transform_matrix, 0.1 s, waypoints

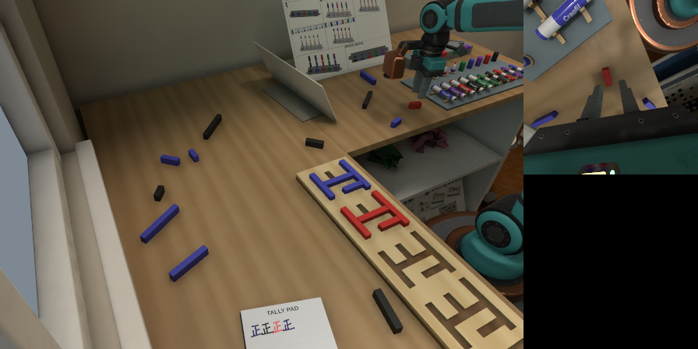R 444 -111 63, 0 1 -100, -77 64 1, 30. Base. Camera 92 987 644, 51 -56 -66, -74 -67 -1
matrix: -0.640 -0.768 -0.003 0.444 -0.768 0.640 0.010 -0.111 -0.006 0.009 -1.000 0.063; gripper: 0.030
base: 0.000 0.000 0.000

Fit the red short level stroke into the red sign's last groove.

matrix: -0.629 -0.778 -0.001 0.446 -0.778 0.629 -0.001 -0.118 0.001 0.000 -1.000 0.050
base: 0.000 -0.001 0.001
